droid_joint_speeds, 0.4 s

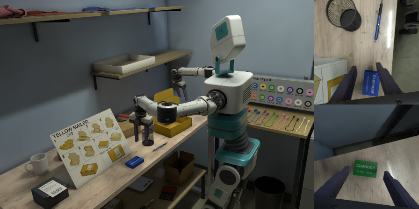R joints 89 33 -91 36 -103 95 -62, 593 -457 80, -11 -24 -97, -90 43 0, 90. L joints 121 75 -123 112 -85 80 -49, 419 378 104, 9 -4 -100, -99 -13 -8, 50. Torso joints 382. Base. Camera -466 1491 850, 53 -77 -35, -84 -55 -5

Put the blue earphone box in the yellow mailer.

[0.00, 0.00, 0.00, 0.00, 0.00, 0.00, 0.00, 0.31, -0.16, 0.14, 0.00, -0.51, -0.02, 0.14, -1.18, 0.61, 0.000, 0.000, 0.000, 0.000]
